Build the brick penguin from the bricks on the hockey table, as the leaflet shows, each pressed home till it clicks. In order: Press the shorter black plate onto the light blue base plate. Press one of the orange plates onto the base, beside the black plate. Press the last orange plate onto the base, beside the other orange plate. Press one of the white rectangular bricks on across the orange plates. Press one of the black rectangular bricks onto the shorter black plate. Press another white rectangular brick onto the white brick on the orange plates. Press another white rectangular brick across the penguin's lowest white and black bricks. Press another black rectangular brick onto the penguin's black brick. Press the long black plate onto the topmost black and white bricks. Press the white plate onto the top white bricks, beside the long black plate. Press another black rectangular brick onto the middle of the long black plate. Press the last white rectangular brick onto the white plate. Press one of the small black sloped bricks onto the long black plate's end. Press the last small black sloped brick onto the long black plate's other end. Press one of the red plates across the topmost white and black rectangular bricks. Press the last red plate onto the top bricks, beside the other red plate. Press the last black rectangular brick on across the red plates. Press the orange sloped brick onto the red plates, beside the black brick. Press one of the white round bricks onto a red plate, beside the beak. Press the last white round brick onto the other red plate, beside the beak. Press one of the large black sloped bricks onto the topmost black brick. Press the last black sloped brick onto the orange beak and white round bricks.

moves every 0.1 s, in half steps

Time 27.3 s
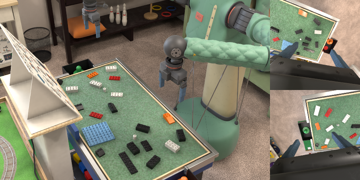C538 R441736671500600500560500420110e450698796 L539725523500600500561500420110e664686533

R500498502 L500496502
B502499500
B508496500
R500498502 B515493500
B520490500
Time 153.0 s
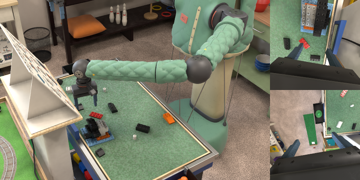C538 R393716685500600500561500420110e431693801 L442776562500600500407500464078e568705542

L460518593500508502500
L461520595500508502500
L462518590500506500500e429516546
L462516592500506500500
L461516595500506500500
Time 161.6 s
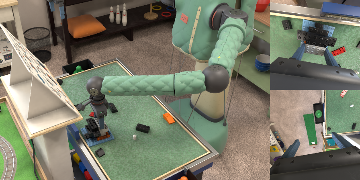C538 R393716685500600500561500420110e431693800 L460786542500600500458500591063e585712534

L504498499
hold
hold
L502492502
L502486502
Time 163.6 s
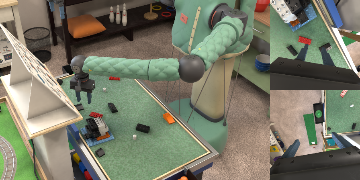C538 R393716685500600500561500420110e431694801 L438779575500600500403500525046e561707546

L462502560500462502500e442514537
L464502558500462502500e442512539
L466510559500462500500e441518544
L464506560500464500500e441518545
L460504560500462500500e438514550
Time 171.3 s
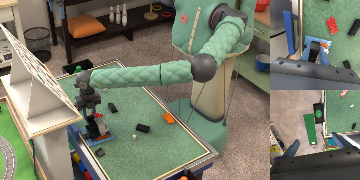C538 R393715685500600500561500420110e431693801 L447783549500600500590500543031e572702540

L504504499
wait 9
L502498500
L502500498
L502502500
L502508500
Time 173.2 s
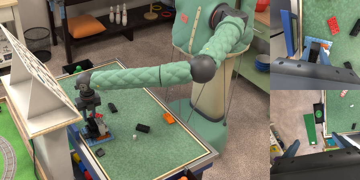C538 R393715685500600500561500420110e431693800 L447785549500600500590500543031e572704540

hold
hold
L504518499500500502500
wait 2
L502508500
L502500500502500502510
L502498500
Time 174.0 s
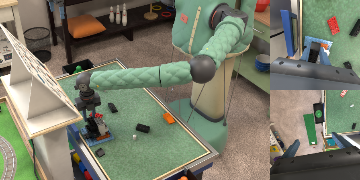C538 R393716684500600500561500420110e431693800 L447785549500600500590500543031e572704540

hold
hold
hold
L504486501
L505480495e485498507
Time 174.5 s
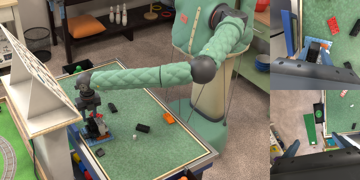C538 R393715685500600500560500420110e431693801 L447785549500600500590500543041e572703540

L507468484500496500500e491488506
L513460473500492500505
L519460460500490500500
L525470447500488500500
L530492429500486500500
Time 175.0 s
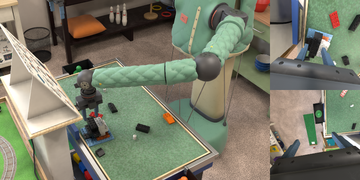C538 R393715685500600500561500420110e431693801 L451776540500600500587500550046e577699538

L535514416500486500500e513518494
L537534414500486500500
L535540416498486500500
L531546427498488500500
L527544438500488500500
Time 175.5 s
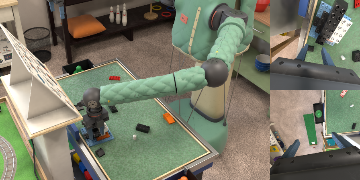C538 R393715684500600500560500420110e431693801 L459785518500600500580500561046e584705535

L524546453500488500500e486536503
L516540465498488500500e481528506
L509522482498492502500e483520505
L505506495
L504498499500500500500
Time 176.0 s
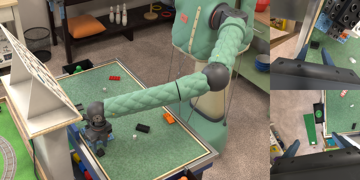C538 R393715685500600500561500420110e431693801 L463794510500600500574500567046e585708534

hold
hold
hold
hold
L502508498
L499520496
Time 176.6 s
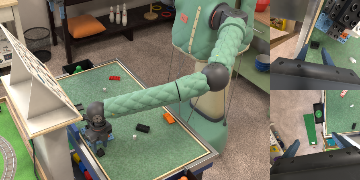C538 R393715685500600500561500420110e431693801 L463794510500600500574500567046e585709534

L500524498
L502520500
L504510499
hold
hold
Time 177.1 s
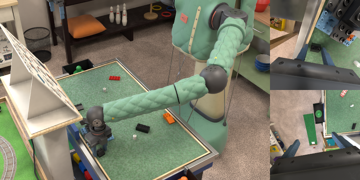C538 R393716684500600500561500420110e432693801 L462800509500600500574500567046e584712534

L502496502500500500460
L502498502500500500460
L502498500500500500460
L504498499500500500460
hold
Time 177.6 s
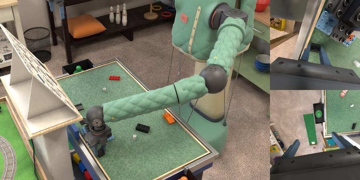C538 R393716685500600500561500420110e431693801 L462800509500600500574500567031e584712534

hold
hold
hold
L502490500
L502484500
L502478502
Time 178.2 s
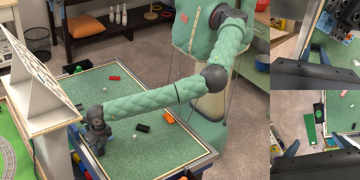C538 R393716685500600500561500420110e431693801 L463798509500600500574500567031e584711534

L503476504
L499470508500504502500
L497466517500510500500e479494508
L497458525500514500500e479486508
L494454534500514500500e479488508
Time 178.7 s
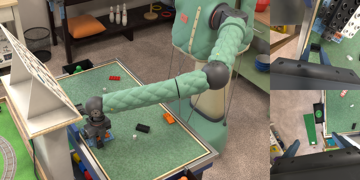C538 R393716685500600500561500420110e431693801 L461789514500600500579500561031e585707534

L493448538500514500500e479488508
L490440543500516500500e479482510
L492440542500516500500e477482510
L493450540502514500500e477488510
L493460530502514500500
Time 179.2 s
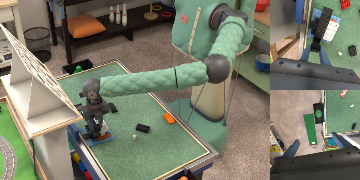C538 R393715685500600500561500420110e431693801 L458775525500600500587500549031e585699535

L498480521500514500500
L501498514500510500500
L501514508500506500500
L503524504
L502528500
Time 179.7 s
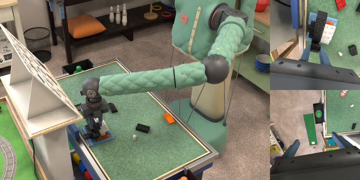C538 R393716684500600500561500420110e431693801 L458777528500600500590500543031e584700535

L502530502
L503528504
L502518502
L502510500
hold
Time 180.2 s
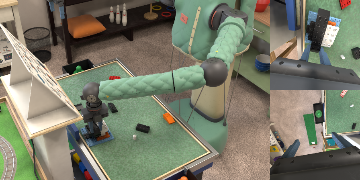C538 R393715685500600500561500420110e431693801 L457784528500600500590500543031e583704535

hold
hold
L502498502
hold
L502500502
L502502500
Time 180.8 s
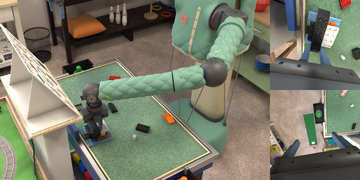C538 R393715685500600500561500420110e431693801 L457784528500600500590500543031e583704535

L502508500e479510508
L502512500
L502516500
L502522500
L502518500
